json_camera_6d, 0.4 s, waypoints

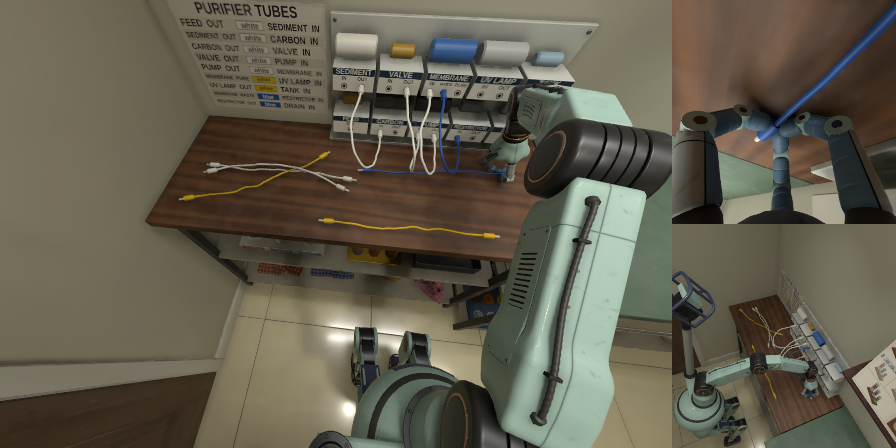R 531 -164 744, 31 49 82, 9 -87 49, 7, tips 0 -24 130, 3 0 131, -7 0 131. Base. Head 6 60. Camera 565, 0 -50 -87
{"arm": {"position": [0.531, -0.164, 0.744], "rotation": [-0.948, 0.077, 0.310, 0.090, -0.867, 0.489], "gripper": 0.007, "thumb": [0.000, -0.024, 0.130], "index": [0.003, 0.000, 0.131], "middle": [-0.007, 0.000, 0.131]}, "base": [0.000, 0.000, 0.000], "head": [0.098, 1.052]}

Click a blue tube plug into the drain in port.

{"arm": {"position": [0.531, -0.162, 0.733], "rotation": [-0.946, 0.087, 0.313, 0.085, -0.863, 0.497], "gripper": 0.019, "thumb": [0.000, -0.014, 0.126], "index": [-0.018, -0.010, 0.109], "middle": [0.016, -0.009, 0.110]}, "base": [0.000, 0.000, 0.000], "head": [0.098, 1.050]}
